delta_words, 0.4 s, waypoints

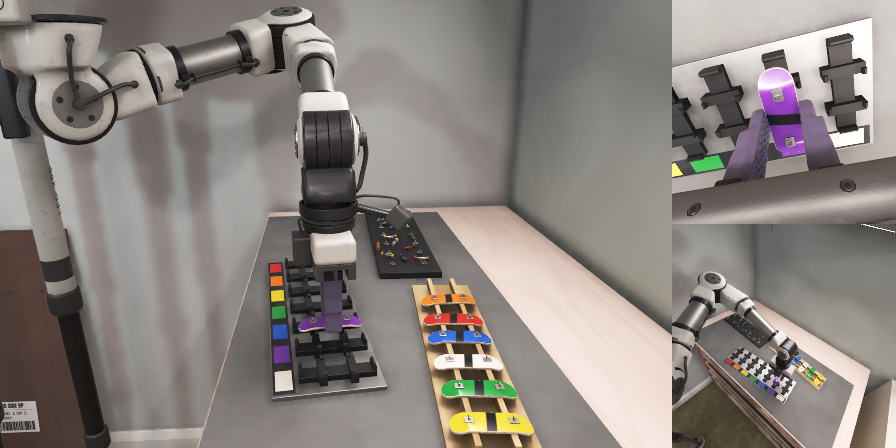R -12 311 569, 0 100 0, 14 0 -99, 27. Base. Camera 375, -1 31 95, 100 2 0

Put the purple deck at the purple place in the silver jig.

R right 1 down 22 tipright 1 close 6 B500500500
